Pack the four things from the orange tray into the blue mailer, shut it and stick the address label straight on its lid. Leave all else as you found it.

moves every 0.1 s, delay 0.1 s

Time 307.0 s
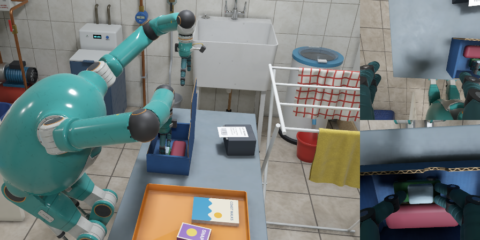C531 R491715557500600500511500599056t500463645i512537646m488537646e478645485 L510668624500600500488500401126t500575645i512426647m488426647e472639680

R500459495t500477500i500526500m500526500
R500456486t500472500i500525500m500525500e485480487
R500470469t500480500e481488472
R501487453t500490500e478499459
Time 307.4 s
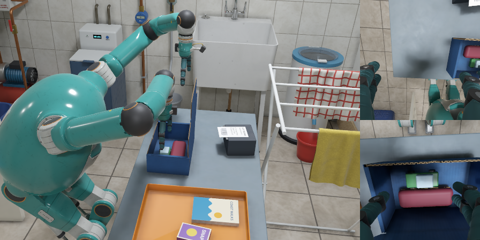C531 R491699550500600500511500599119t500431645i512568647m488568646e472638478 L510668624500600500488500401126t500575645i512426647m488426647e472639680

R502497445t500497500e474505454
R502499444
R501499445500499500500
R502498446
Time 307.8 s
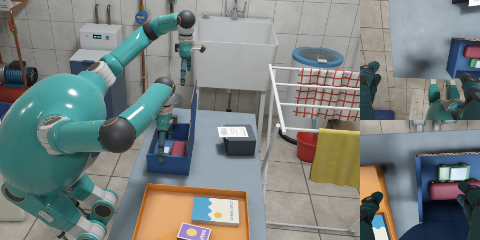C531 R492698526500600500510499599125t500428645i512570646m488570646e460642459 L510668624500600500488500401126t500575645i512426647m488426647e472639680

R505500445
R509501446t500501500e469508472
R516503449e475506480
R524505453
